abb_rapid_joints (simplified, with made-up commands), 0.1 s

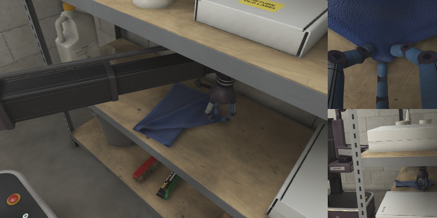R joints 27 230 230 0 -90 -10, 850 -408 540, 0 0 -100, 96 -29 0, 29, tips 0 -22 146, 20 12 146, -19 11 147. Torso joints 305. Camera 224 -709 1176, 55 50 -67, 67 -74 1
MoveAbsJ [27.0,229.9,229.9,0.2,-90.3,-10.1], v10, fine, tool0;
g_MoveTo 29.1;
Set_thumb [0.0,-22.4,146.1];
Set_index [19.9,12.0,146.0];
Set_middle [-19.1,11.0,146.7];
Set_torso [305.3];

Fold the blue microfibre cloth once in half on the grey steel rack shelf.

MoveAbsJ [26.8,227.7,227.7,0.1,-89.9,-9.9], v100, fine, tool0;
g_MoveTo 21.9;
Set_thumb [0.0,-18.4,147.1];
Set_index [16.9,10.0,147.0];
Set_middle [-15.2,8.7,146.8];
